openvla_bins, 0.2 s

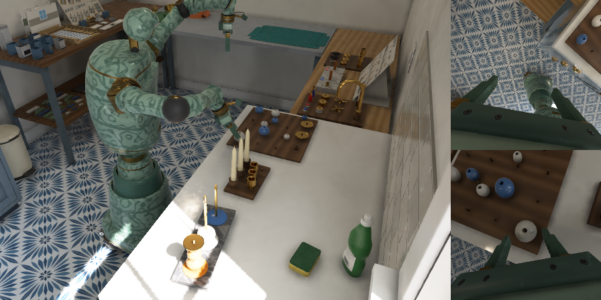R 46 -83 1628, 49 66 57, 15 58 -80, 64. L 12 -537 1884, 0 81 59, -1 58 -81, 110. Base. Camera 945, 1 -81 -59

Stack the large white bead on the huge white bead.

135 138 137 128 128 128 148 128 128 128 128 128 128 255 128 128 128
